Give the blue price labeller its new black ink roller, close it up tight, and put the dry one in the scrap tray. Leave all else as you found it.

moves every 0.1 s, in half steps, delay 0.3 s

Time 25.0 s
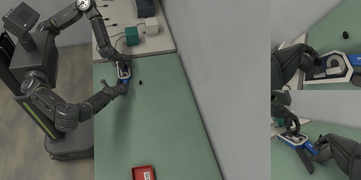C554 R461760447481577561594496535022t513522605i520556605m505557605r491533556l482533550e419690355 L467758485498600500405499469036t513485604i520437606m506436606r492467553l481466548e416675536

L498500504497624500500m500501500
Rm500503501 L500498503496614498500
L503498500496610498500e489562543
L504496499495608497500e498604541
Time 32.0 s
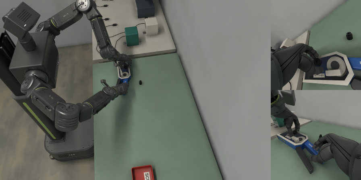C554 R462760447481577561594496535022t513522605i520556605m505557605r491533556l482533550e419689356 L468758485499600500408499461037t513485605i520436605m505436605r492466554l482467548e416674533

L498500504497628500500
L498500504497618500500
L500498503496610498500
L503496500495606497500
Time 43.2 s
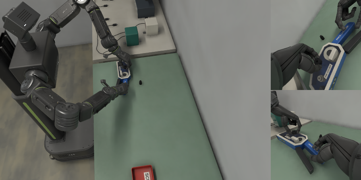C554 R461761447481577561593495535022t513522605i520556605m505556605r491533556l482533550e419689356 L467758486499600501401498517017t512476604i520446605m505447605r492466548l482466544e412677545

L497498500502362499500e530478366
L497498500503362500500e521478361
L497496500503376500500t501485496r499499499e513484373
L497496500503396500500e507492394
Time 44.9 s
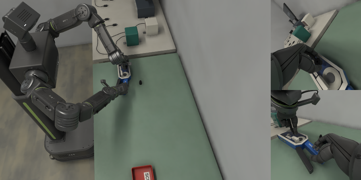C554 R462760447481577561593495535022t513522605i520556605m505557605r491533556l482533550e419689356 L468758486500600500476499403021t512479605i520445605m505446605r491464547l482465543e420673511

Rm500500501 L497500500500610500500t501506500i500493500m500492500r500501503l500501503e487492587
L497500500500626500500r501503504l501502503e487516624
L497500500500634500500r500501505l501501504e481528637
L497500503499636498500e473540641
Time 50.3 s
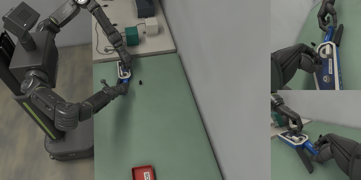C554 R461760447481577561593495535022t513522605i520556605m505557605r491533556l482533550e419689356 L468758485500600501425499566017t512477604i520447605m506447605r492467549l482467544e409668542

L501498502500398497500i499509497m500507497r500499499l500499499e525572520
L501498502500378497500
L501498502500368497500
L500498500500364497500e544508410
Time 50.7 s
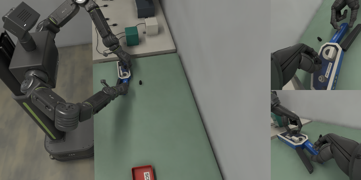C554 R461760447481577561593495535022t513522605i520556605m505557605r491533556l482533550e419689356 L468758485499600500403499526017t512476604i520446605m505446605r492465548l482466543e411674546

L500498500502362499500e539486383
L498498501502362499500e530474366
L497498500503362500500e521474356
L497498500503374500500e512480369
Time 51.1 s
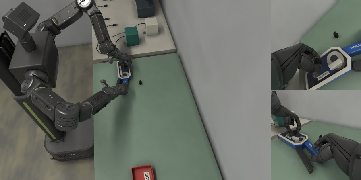C554 R461760447481577561593495535022t513522605i520556605m505557605r491533556l482533550e419689356 L468758486499600499411499455017t513476604i521447605m505447605r492465547l482465543e417677535

L497498500503394500500e507492391
Rm499500501 L499498498502426499500
Le501500457
hold
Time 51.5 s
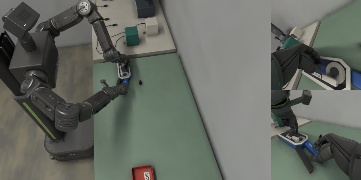C554 R461761447481577561593495535022t513522605i520556605m505557605r491533556l482533550e419689356 L468758486499600500455499411017t513476604i521447605m505447605r492465547l482465543e420674515

hold
L498498501
hold
Li498507498m500505498r499499500
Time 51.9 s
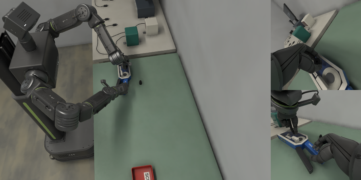C554 R462760447481577561593495535022t513522605i520556605m505557605r491533556l482533550e419689356 L468758486500600500478500403017t513476604i521447605m505447605r492465547l482465543e420673510

hold
hold
hold
hold
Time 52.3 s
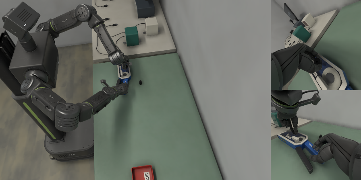C554 R462760447481577561593495535022t513522605i520556605m505557605r491533556l482533550e419689356 L468758486500600500478500403017t513476604i520446605m505447605r491464547l482465543e420673509

hold
L498494501
L498490501t500486496m501505499
L498486501
L498482501
L498478501e492484497
L498476501e491482492
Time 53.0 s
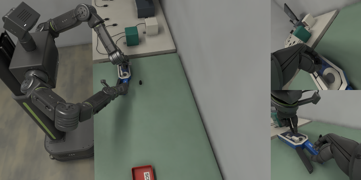C554 R462760447481577561593495535022t513522605i520556605m505557605r491533556l482533550e419689356 L468756486500600500478500403017t512476604i520446605m506446606r491464547l482465543e419673510

L498480501
hold
hold
hold
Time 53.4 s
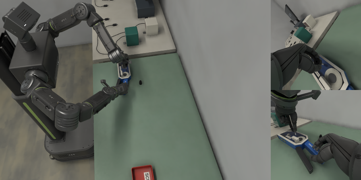C554 R462760447481577561593495535022t513522605i520556605m505557605r491533556l482533550e419689356 L468753486500600500478500403017t512476604i520446605m506446606r491464547l482465543e418670509

hold
hold
Lt503486496m499507497
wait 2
R498494501 L500482503500508500500
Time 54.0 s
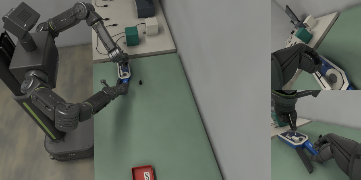C554 R462760447481577561593495535022t513522605i520556605m505557605r491533556l482533550e419689356 L468753486500600500478500403017t512476604i520446605m506446606r491464547l482465543e418669509

R498480501 L503462503500520500500
R496452501498504501500e488462502 L512440508500532500500e478462521
R496424498500508500500e477442498 L523428515500542500500e475456529
R500400482500518500500m501500499e458426488 L541420526500548500500e476462539
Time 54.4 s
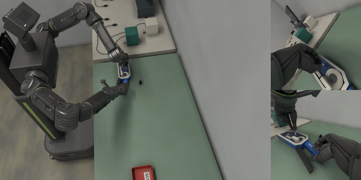C554 R462760447481577561593496535022t513522605i520556605m505557606r491533556l482533550e419688356 L468751486500600500476500403017t513476604i520446605m505447605r491464547l482465543e417668510

R505388459500528500500 L554420533499550498500
R513400429500536500500 L564424538502548496500
R520420404498538501500 L564430538505546493500
R526444386498538501500 L553446531508544488500
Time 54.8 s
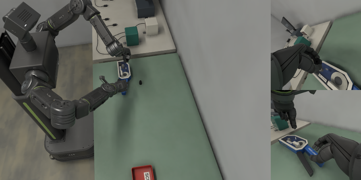C554 R462749446484577562595496530022t513522605i520556605m505557606r491533556l482533550e413678354 L473740488499600500455500411017t513476604i520446605m505447605r491464547l482465543e413662516

R528460382500534500500 L538460523511542482500e491498542
R524472398500528500500 L526470518513542478500t500486496m500505498e491502547
R518482422500520500500 L521474516515542477500e494510555
R509490453498512501500 L521474516513544476500e493512556
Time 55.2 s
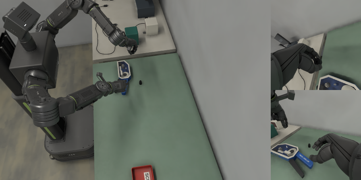C554 R466736431497577564599496509022t513522605i520556605m505557605r491533556l482533550e400668349 L483730493503600502434504425017t513476604i520446605m505447605r491464547l482465543e411660522

L521474516515544474500e489508552
L521474516513544476500e488508550
L521474516515542477500e490518556
L524472516515542477500e493534566
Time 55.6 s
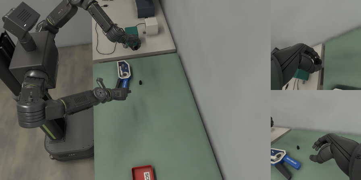C554 R469733418504577564600496498022t513522605i520556605m505557605r491533556l482533550e394665348 L487726496517598508419518444017t512476604i520446605m505446605r491464547l482465543e409661531

R498498501 L526472518515542477500e492536567
L525472520515544474500
L527470522515544474500
L527470519513544476500
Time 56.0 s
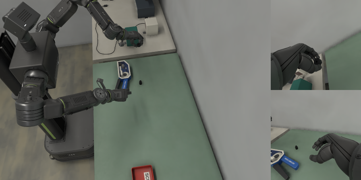C554 R470733418504577564600496498022t513522605i520556605m505557605r491533556l482533550e394665348 L492721498531594510412533466017t512476604i520446605m505446605r491464547l482465543e408664540

L527470519515542477500e486534554
L528470521515542477500
L529468522513542476500
L528470523513542476500
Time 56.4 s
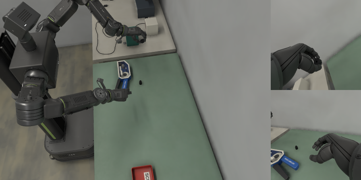C554 R470733418504577564600496498022t513522605i520556605m505557605r491533556l482533550e394664348 L497717501546589509412546491017t512476604i520446605m505446605r491464547l482465543e405668549

L525470520512540477500t502486496
L520476517511534482500
L516482513508526485500
L508488509
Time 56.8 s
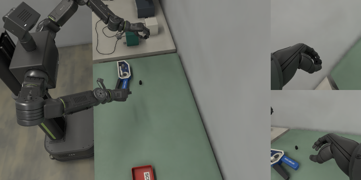C554 R470733418504577564600496498022t513522605i520556605m505557605r491533556l482533550e394664348 L502712504558581503419557515017t512476604i520446605m505446605r491464547l482465543e402673556

L504494505
hold
L498498501
hold
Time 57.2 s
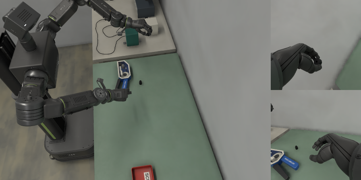C554 R470733418504577564600496498022t513522605i520556605m505557605r491533556l482533550e394664348 L505709506564577498427562528017t512476604i520446605m505446605r491464547l482465543e401675559

hold
hold
hold
L496498501
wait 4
R499498496502502499500
R502494487502506499500
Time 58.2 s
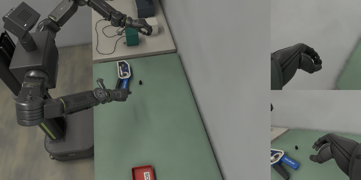C554 R470733418504577564600496498022t513522605i520556605m505557605r491533556l482533550e394664348 L505709506564577498427562529017t512476604i520446605m505446605r491464547l482465543e401675559

R505490472503510497500
R508484457506516495500
R509478443509522495500
R510478431513528494500
R509478421517532496500
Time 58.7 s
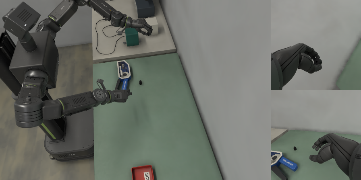C554 R471732414508576565600495493022t513522605i520556605m505557605r491533556l482533550e392666346 L505709506564577498427562529017t512476604i520446605m505446605r491464547l482465543e401675559

R508484420523534496500
R506490424527534498500
R503498439533532498500e454598452 L498498501
R502508459535528501500e462614456 Lt503486496i498509497
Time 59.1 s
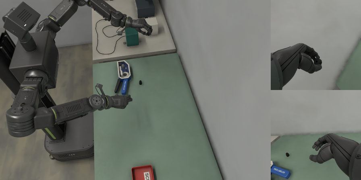C554 R473728401523568570596494474022t513522605i520556605m505557605r491533556l482533550e383672339 L505709506564577498427562529017t512476604i520446605m505446605r491464547l482465543e401675559

R504516489539522503500e483630465
R507522523541512507500e502634475
R511524562541502507500 Lt501490497i499506498m501503499
R512520603539492509500e558636506
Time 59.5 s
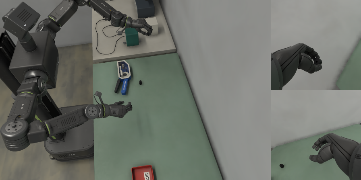C554 R475728394533555576592500460022t513522605i520556605m505557605r491533556l482533550e376688332 L505708506564577498427562529017t513476604i520446605m505446605r491464547l482465543e401675559

R509510640535482510500e585618525
R500496673526472509500e606598541
R490486698515462508500e627566557
R476480710502456506500e638538572
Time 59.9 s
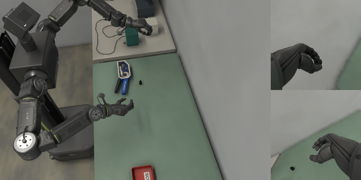C554 R477732410528537589592515464022t513522605i520556605m505557605r491533556l482533550e383709332 L505708506564577498427562529018t513476604i520446605m506446605r491464547l482465543e401675559

R464480707490452503500e641504582
R452486696476452502500e638472590
R442494676463454497500e626442592 Lt501489497i499507498m500504499
R440504648452460493500e612416594
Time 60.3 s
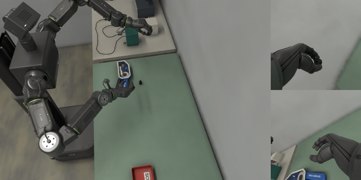C554 R473730443505536593597520487022t513522605i520556605m505557605r491533556l482533550e403718341 L505709506564577498427562529018t513476604i520446605m506446605r491464547l482465543e401675559

R442512620446464489500e592400595
R450518590440470483500e574386592
R461522559438476479500e554382588
R475522532439484478500e536384582
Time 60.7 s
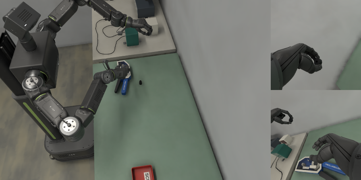C554 R465731464488554583599516503022t513522605i520556605m505557605r491533556l482533550e422708356 L505709506564577498427562529018t513476604i520446605m506446606r491464547l482465543e401675559

R486518512441490477500e521388574
R497514497446494477500e509396566
R504508486452496478500e500408558
R510504481459498480500e493422548
